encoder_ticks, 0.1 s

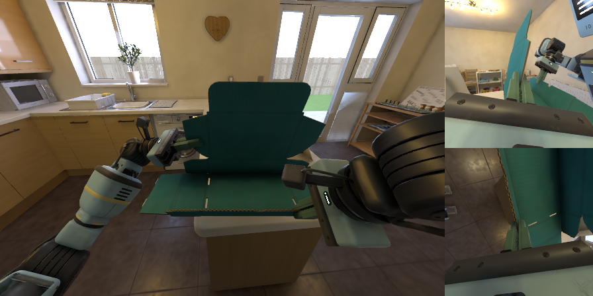R joints 142 42 -91 133 -91 78 -8, 419 -104 184, 45 20 -87, 86 15 48, 2. L joints 70 29 -17 92 -44 67 -72, 532 141 264, -5 -96 29, -97 -2 -23, 2. Torso joints 415. Base. Head 10 29. Camera 199 15 438, 86 15 -49, 17 -99 0
3666,2526,1017,3558,1009,2937,1953,2,2841,2383,1854,3090,1551,2812,1227,2,415,0,0,2048,2160,2379

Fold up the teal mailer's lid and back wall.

3664,2511,1020,3519,1053,2951,1924,0,2836,2402,1832,3092,1550,2693,1373,0,415,0,0,2048,2160,2379
